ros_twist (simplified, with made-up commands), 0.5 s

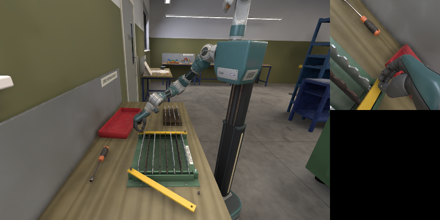R 531 -237 59, -1 -2 -100, 96 -29 0, 0, tips 16 39 124, 24 54 125, 6 55 125, -10 40 63, -21 39 57. Base. Camera 843 574 553, -48 -79 -38, -86 51 2

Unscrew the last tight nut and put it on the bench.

twist: {linear: {x: 0.000, y: 0.001, z: 0.001}, angular: {x: 0.00, y: 0.02, z: 1.65}}
gripper: {position: 0.000}
thumb: {thumb_x: 0.000, thumb_y: -0.002, thumb_z: 0.002}
index: {index_x: 0.000, index_y: -0.003, index_z: -0.001}
middle: {middle_x: -0.001, middle_y: 0.000, middle_z: 0.002}
ring: {ring_x: 0.000, ring_y: 0.001, ring_z: -0.010}
little: {little_x: 0.000, little_y: 0.001, little_z: -0.006}
cmd_vel: {linear: {x: 0.000, y: 0.000}, angular: {z: 0.000}}
